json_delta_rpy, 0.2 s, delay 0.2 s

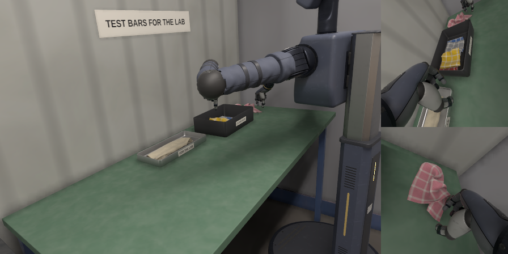R 620 -327 55, 1 0 -100, 95 -31 1, 21, tips 15 22 124, 15 72 125, 6 43 75, -10 40 66, -21 39 59. L 448 251 203, 0 0 -100, -76 66 0, 20, tips 15 -23 124, 15 -72 126, 7 -43 74, -10 -41 66, -22 -39 60. Base. Camera -492 1146 530, 75 -58 -31, -63 -77 -9

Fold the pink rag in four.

{"right": {"position": {"x": 6.4, "y": -0.8, "z": -8.7}, "rotation": {"roll": -0.5, "pitch": 0.1, "yaw": -0.8}, "grip": 0.21, "thumb": {"thumb_x": -0.2, "thumb_y": -0.9, "thumb_z": 0.2}, "index": {"index_x": 0.1, "index_y": 0.9, "index_z": 0.0}, "middle": {"middle_x": -1.0, "middle_y": 0.0, "middle_z": -0.1}, "ring": {"ring_x": -1.0, "ring_y": -0.1, "ring_z": -0.4}}}
